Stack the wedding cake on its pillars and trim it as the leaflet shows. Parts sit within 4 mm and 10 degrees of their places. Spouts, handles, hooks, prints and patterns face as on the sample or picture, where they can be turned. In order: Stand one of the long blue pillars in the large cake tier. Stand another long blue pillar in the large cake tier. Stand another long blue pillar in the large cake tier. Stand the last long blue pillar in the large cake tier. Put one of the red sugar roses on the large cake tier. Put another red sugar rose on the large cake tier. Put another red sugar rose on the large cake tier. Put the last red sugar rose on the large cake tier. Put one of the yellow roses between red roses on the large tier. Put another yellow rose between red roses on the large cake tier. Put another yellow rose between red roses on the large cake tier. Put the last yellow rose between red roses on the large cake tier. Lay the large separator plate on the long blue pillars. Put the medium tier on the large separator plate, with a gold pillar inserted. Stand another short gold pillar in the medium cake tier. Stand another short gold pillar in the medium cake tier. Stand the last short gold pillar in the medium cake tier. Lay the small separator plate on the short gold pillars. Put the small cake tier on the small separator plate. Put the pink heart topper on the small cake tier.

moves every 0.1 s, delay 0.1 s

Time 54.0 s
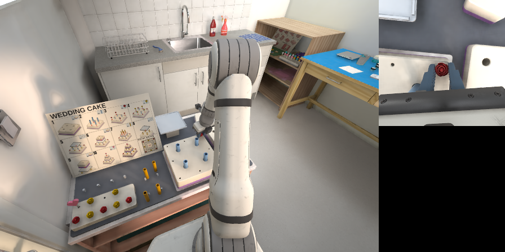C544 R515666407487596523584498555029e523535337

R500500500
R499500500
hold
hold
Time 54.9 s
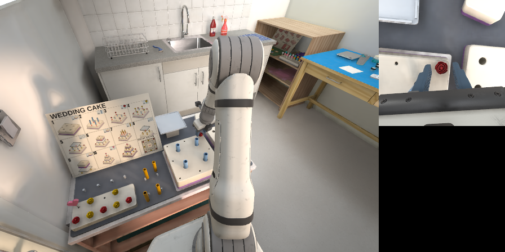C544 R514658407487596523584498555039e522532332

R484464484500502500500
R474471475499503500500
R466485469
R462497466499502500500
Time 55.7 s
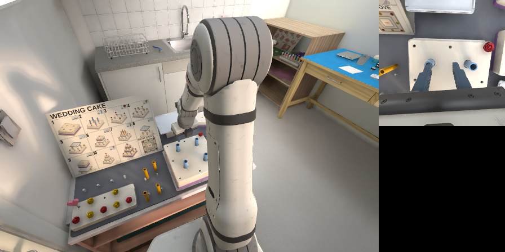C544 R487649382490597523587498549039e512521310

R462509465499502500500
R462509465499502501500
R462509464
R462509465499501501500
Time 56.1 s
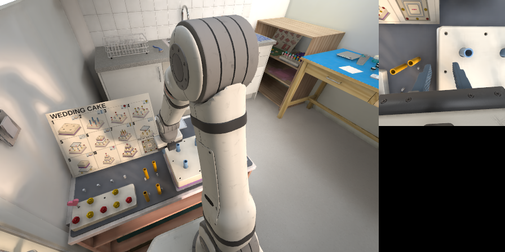C544 R471653366490597522588498547039e505521306

R461509465499502500500
R461509465499502500500
R461509464499502501500
R462509464499502501500
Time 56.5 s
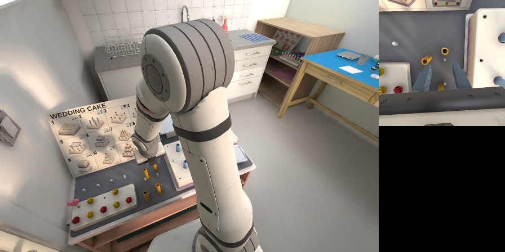C544 R456656353491597521589498545039e499522303

R462509465499502500500
R461509465
R461509465498502501500
R461509465
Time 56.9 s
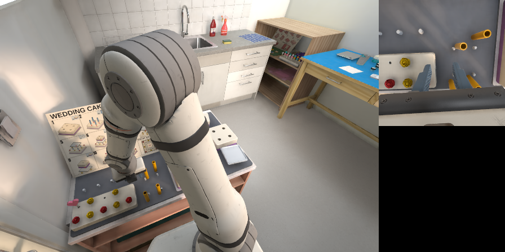C544 R438661335491597521590499543039e486524298

R462509465499502500500
R462509465
R464508467499501501500
R468507471499501501500
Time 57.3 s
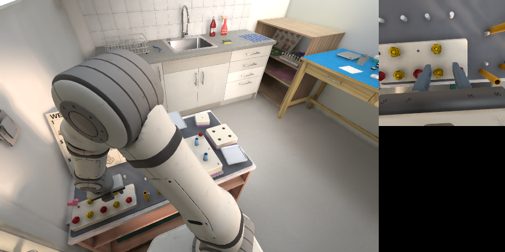C544 R423664322492598520591499541039e477528294

R476506478499501500500
R483504484499501500500
R492502492
R498501498
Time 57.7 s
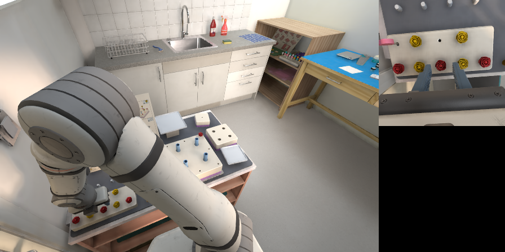C544 R414666313492598520592499539039e469531289

hold
hold
R500505499
R500511498
R500515498
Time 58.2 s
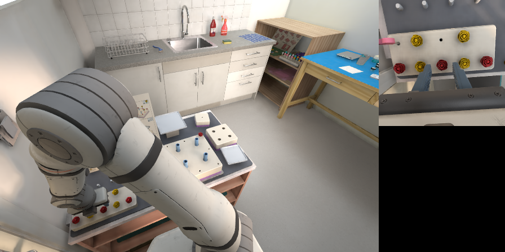C544 R413667312492598519592500539039e468532289

R500516499
R500515500
R500512500
R500506500
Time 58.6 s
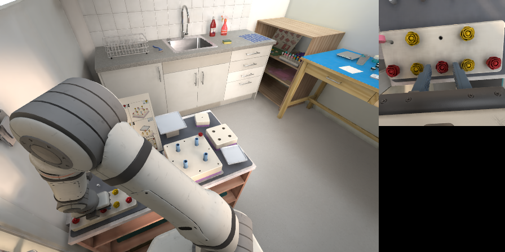C544 R413674312492598519592500539039e463536290

hold
hold
R500500500500500500482
hold
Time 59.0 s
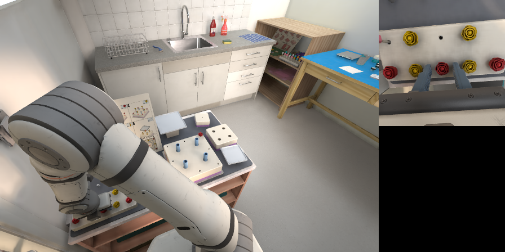C544 R413676312492598519592500539037e462537290

hold
hold
hold
hold
R500500499500500501496
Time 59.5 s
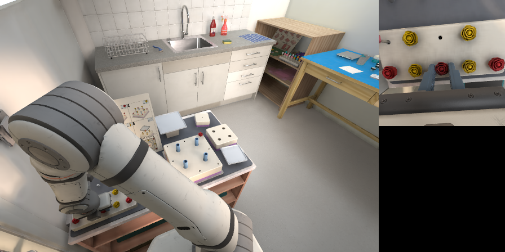C544 R413676312492598519592500539024e462537290

hold
hold
hold
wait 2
R500491500
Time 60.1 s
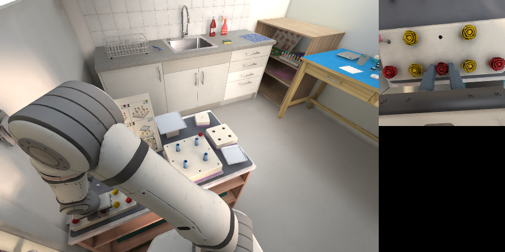C544 R414676312491598519592500539024e462536290

R500481501
R502471502500499500500
R506466505500498499500
R517468516500496499500
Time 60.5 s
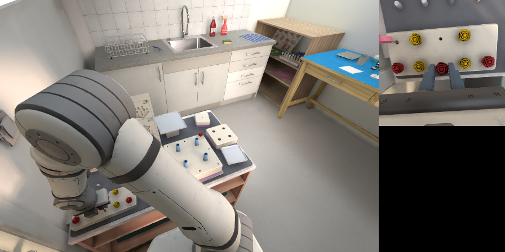C544 R414664313491598519591500541024e471530289

R528473526500495500500
R534480532500495500500
R537486534500495500500
R537490535500495500500
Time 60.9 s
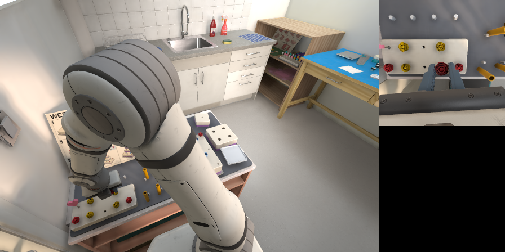C544 R426656324490598518588501547024e483525291

R538491536500495499500
R538492536501495499500
R538492535501496500500
R540492533501496500500
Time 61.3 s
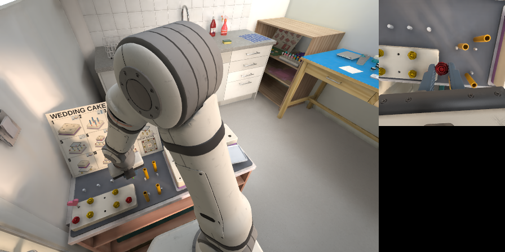C544 R443652339488598517584501553024e495521295

R541491531500495499500
R543491528500495499500
R545492524501495499500
R547491520501495499500
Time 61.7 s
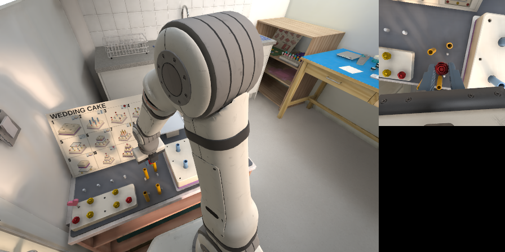C544 R461648352487598516581501559024e505519297

R549491517500495499500
R550492514500495499500
R551492511500495499500
R551491506500495499500
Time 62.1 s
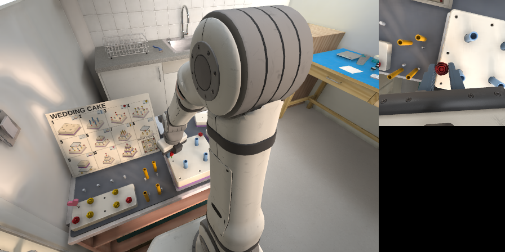C544 R485644360486598515575501566024e516517293

R552492503500495500500
R552492502500495500500
R552492502500496499500
R552494501500496498500
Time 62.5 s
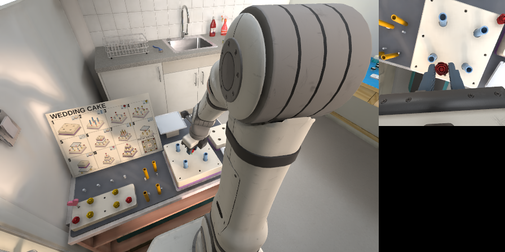C544 R505641361484598515571501571024e521516289

R552497501500495499500
R550506502500494499500
R546517502500493499500
R533529502500494499500
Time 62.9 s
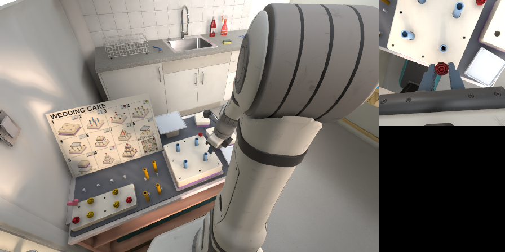C544 R527641362483598514565501576024e525516290

R519537501500495499500
R508533500
R502522500
R500511499500499500500
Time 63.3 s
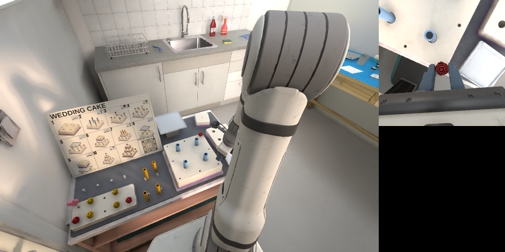C544 R534656362483598513560500580024e531520306

hold
R500500500
hold
R500500500
R499505500500500503500
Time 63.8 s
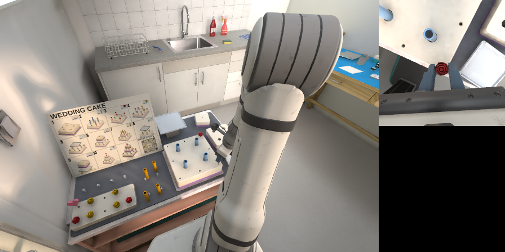C544 R534657362483598512560500580024e531520307

R498510499501500506500
R499511500501500505500
R499509500
R499509500
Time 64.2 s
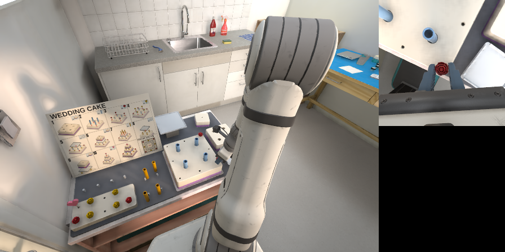C544 R533660362477596513560503580024e533522311

R500511500
R501513500
R501512500
R500508500
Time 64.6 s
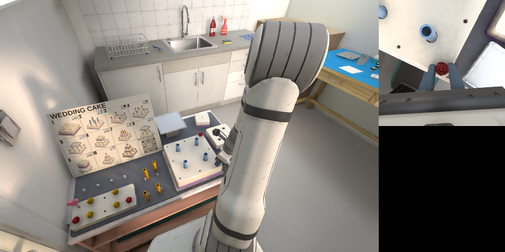C544 R534665362477596513559503580024e535524316

hold
hold
hold
R499502500
R499500500499500500516
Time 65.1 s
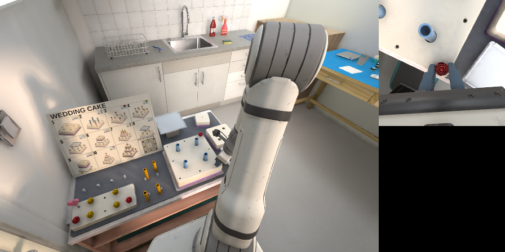C544 R534665362477596514560503580024e536524317

hold
hold
hold
hold
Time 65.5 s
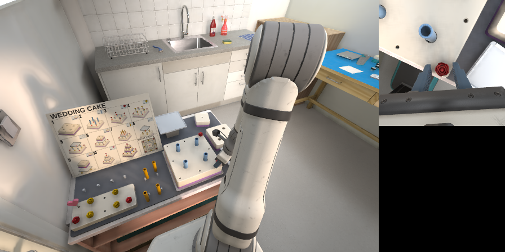C544 R533665362477596513560504580040e535524317

hold
R501491500
R500480500
R497469500500502499500
R491462500500505499500
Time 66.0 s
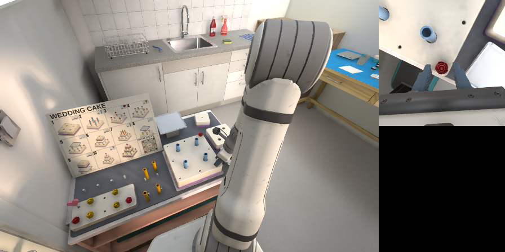C544 R534661362477596513560503580040e534522312

R477464501499507499500
R464472501499507500500
R454486503499507500500
R450497503500507500500
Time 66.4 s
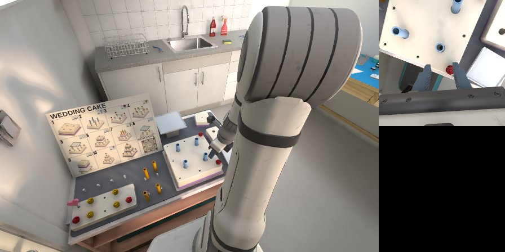C544 R524647362479597515567503574040e526517296

R448504503500506500500
R448507502500506500500
R448509500500506500500
R448510496499506500500
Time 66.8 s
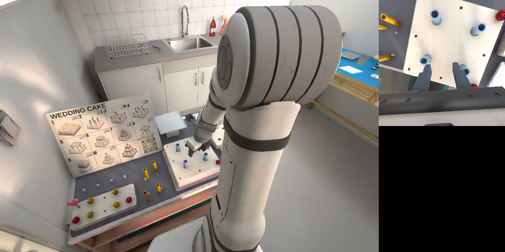C544 R502647363482597516574502568040e520517296

R449510491499506500500
R450509487500506500500
R451509481500506500500
R453510477500506500500
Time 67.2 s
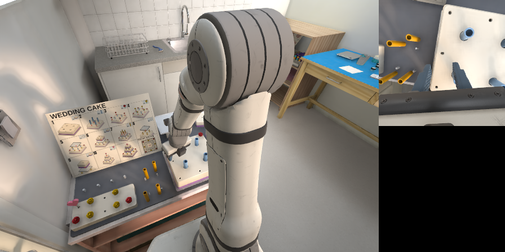C544 R480651360485597517579501561040e512518300

R456510473499506500500
R458509469499506500500
R461509465500506500500
R463509463500506500500
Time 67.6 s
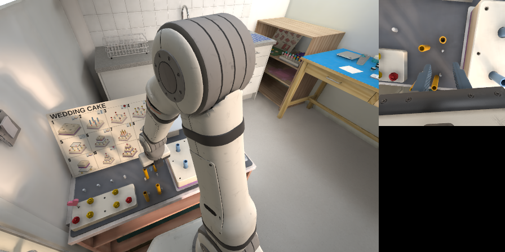C544 R459655346488598519585500552040e500520298

R464510462499506500500
R465512462499506500500
R468514464499505500500
R472516468499505500500
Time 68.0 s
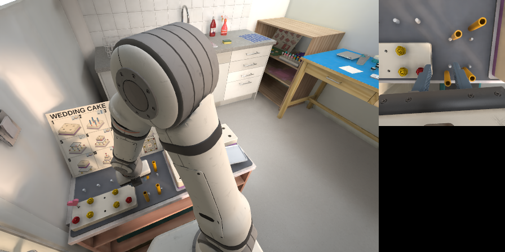C544 R445659332490598520589500545040e492522295

R480516478499504500500
R489515488499503500500
R496509495
hold
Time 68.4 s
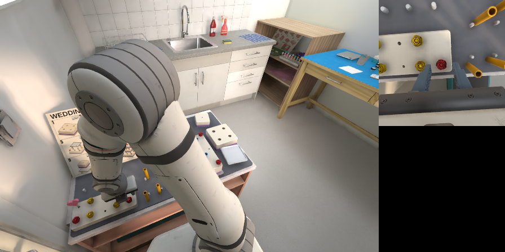C544 R436665322492598519592500540040e482525294

hold
hold
R501506500
R501512499
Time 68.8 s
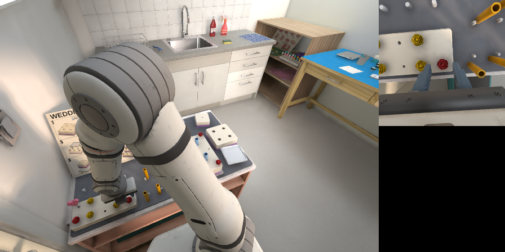C544 R436667322492598519592500540040e480526294

R500516499
R500517499
R500515500
R500511500
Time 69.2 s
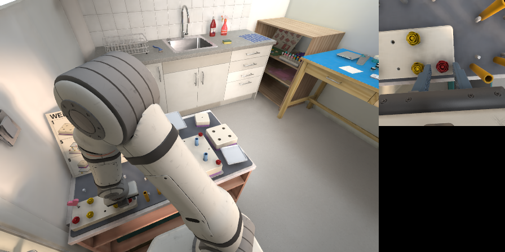C544 R436673321492598519592500539040e475529296

R500506500
hold
hold
R500500500500500500482
hold
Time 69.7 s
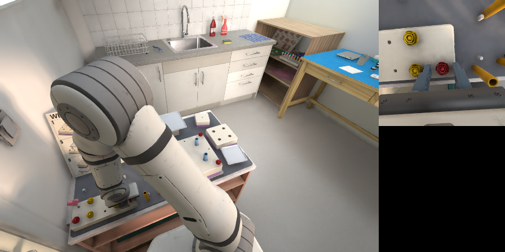C544 R436676321492598519592500539040e472531297

hold
hold
hold
R500499500500500500496
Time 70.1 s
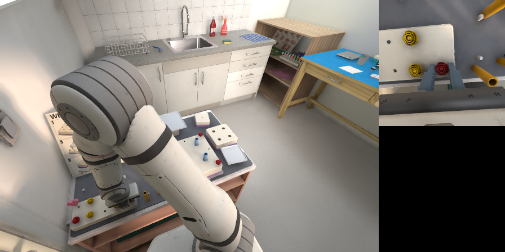C544 R436676321492598519592500539024e472531297

hold
R500500500
hold
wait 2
R500491500
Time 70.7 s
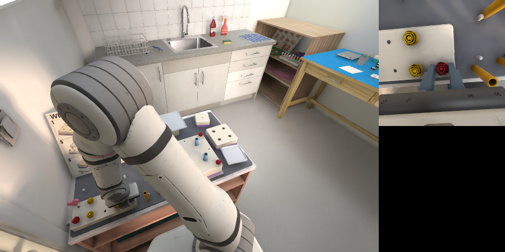C544 R436676321492598519592500539024e472531297

R500481500
R502471502
R504466507
R511467520
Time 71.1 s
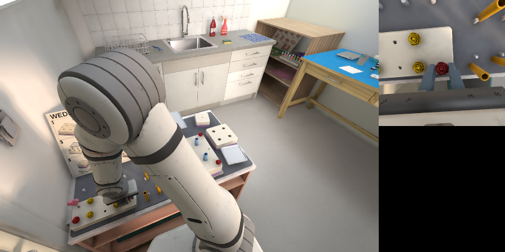C544 R437668322492598519592500539024e479527295

R518471533
R521478541
R522484544
R523488546
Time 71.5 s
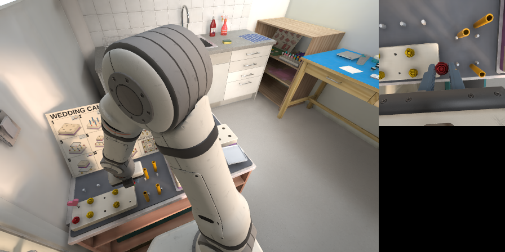C544 R444655337491598518592501539024e495521296

R524489547
R524490546
R524490546
R524490546
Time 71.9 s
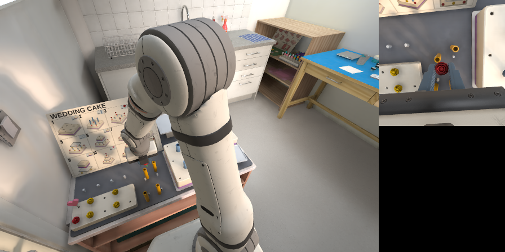C544 R453651354491598518592501539024e499521301

R524491546
R524493546
R524498546
R520510539
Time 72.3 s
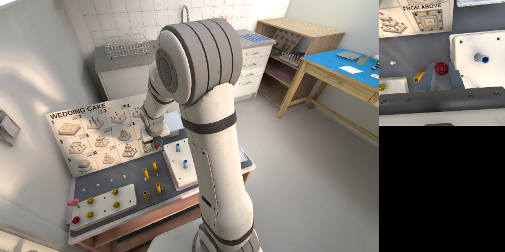C544 R464647375491598519592501539024e503522309

R515521530
R508523516
R503518505
R500510499
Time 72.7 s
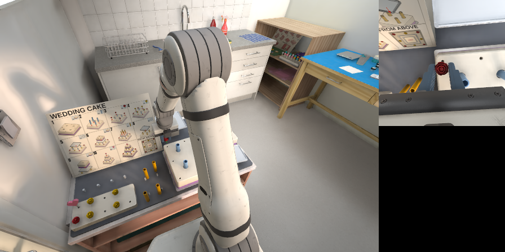C544 R470655388492598519592500539024e502528321

hold
hold
hold
R499504500502500504500
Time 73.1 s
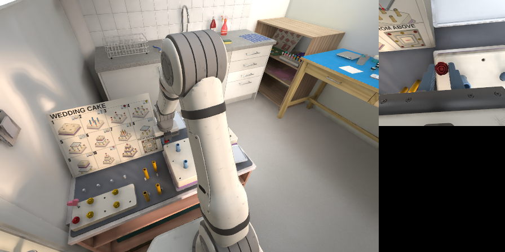C544 R470656388492598519592500539024e501528321

R498509500504500507500
R499510500504500505500
R499508500
R499507499
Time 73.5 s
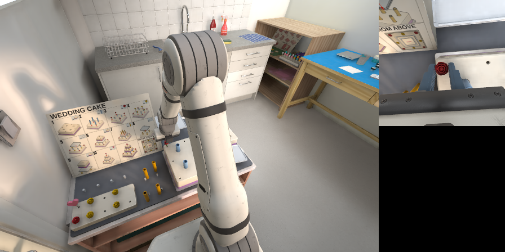C544 R470660388485596523592504539024e502529323

R500507500
R500510500
R500512500
R499512500
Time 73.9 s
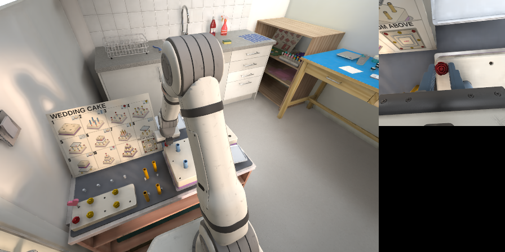C544 R470663388486596524592504540024e501530325

R499510500
R500507499
R499507499
hold
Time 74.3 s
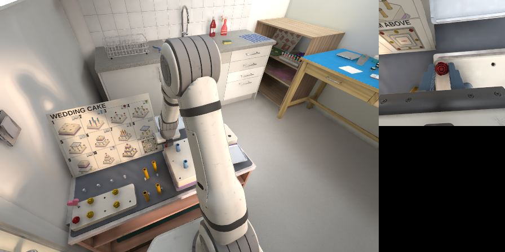C544 R470665388485596525592504540024e500531327

hold
R499503499
R499500499499500500516
hold
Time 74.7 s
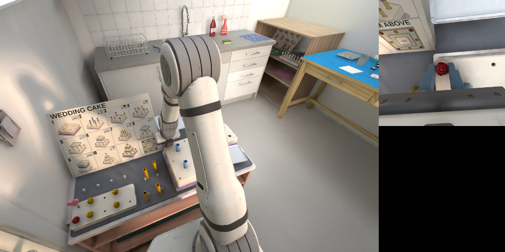C544 R470665388486596524592504539024e500531326

hold
hold
hold
hold
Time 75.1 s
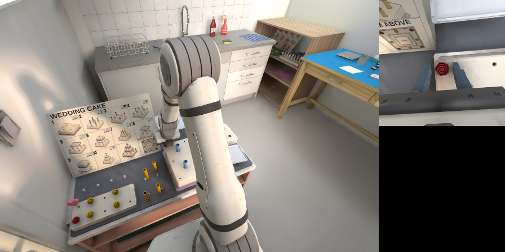C544 R470666387485596524592504539040e500531326

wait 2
R500490500
R499481498500499500500
R491478490500493500500
R482482481500487499500
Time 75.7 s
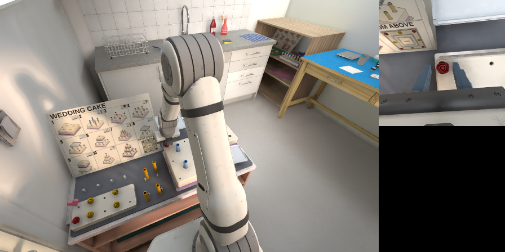C544 R470661387485596524592504540040e501529323

R472490471500484499500
R466498464500483499500
R463502461500482499500
R462504460500481499500
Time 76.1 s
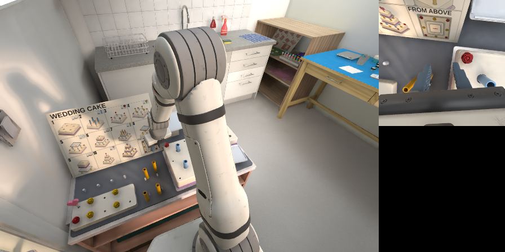C544 R456657373481596520578502562040e497526314

R462505460500482499500
R462506460500482499500
R463506460499481499500
R463505461499482500500
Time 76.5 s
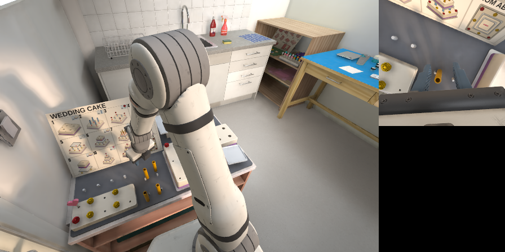C544 R442659358479597515561501579040e491526310

R463505461500482500500
R463505460500481499500
R463505461500481499500
R463504461499482499500
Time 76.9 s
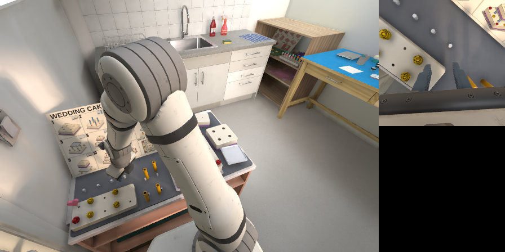C544 R426661341477597509536500593040e483528305

R463505460499482499500
R462505460500482500500
R463505460500482499500
R463505461500482499500
